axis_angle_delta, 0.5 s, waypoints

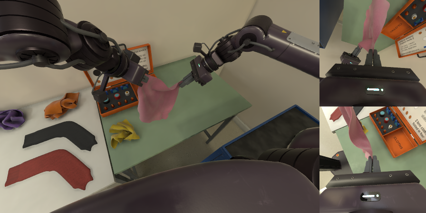R 478 -225 256, 18 61 -77, 97 -22 5, 2. L 447 -57 356, 36 -51 -78, 80 60 -1, 2. Base. Head -16 54. Camera 125 -22 640, 56 -16 -82, -27 -96 0

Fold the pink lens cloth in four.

right position: -1.9 -1.4 2.5; rotation: -0.79 0.10 0.61 20.1; gripper: 0.0
left position: -2.1 0.9 -2.0; rotation: -0.35 -0.18 -0.92 15.3; gripper: 0.0
base: 0.0 0.0 0.0
head: -0.1 0.0
